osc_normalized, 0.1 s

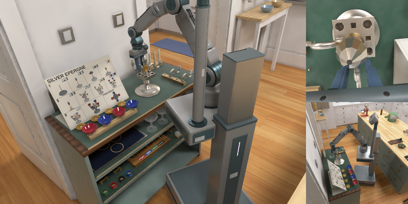R 513 243 180, -5 -3 -100, -42 91 0, 30. Base. Camera -857 610 839, 79 -25 -55, -34 -94 -7

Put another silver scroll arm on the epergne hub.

[0.024, -0.011, 0.069, 0.015, -0.004, 0.028, 0.45, 0.000, 0.000, 0.000]
